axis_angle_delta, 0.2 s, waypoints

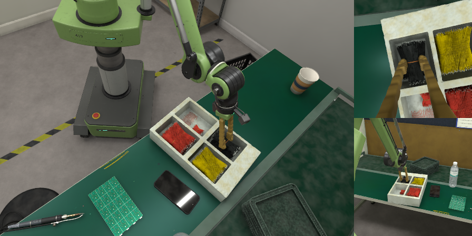R 636 551 68, 24 23 -94, 74 -67 2, 29. Camera 1010 305 781, -54 8 -84, -1 100 10

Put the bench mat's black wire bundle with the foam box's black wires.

position: 0.0 -0.1 -1.3; rotation: 0.12 0.98 0.14 0.1; gripper: 4.1
